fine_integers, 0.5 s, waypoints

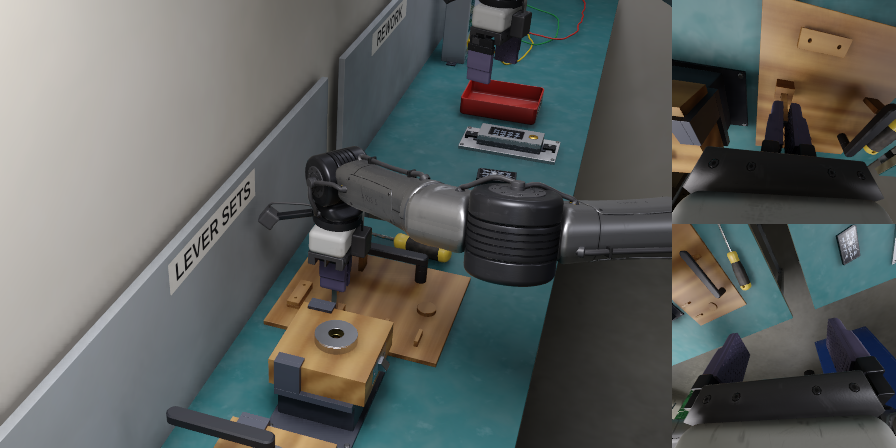R 516 38 313, 0 0 -100, 0 -100 0, 94. L 568 414 86, 1 0 -100, 23 -97 0, 7. Camera -11 1336 861, 45 -72 -53, -84 -55 3
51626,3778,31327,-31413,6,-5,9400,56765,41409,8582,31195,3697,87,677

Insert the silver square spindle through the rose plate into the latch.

51627,3793,31331,-31413,10,-5,9400,56308,42082,18155,31197,3695,87,42
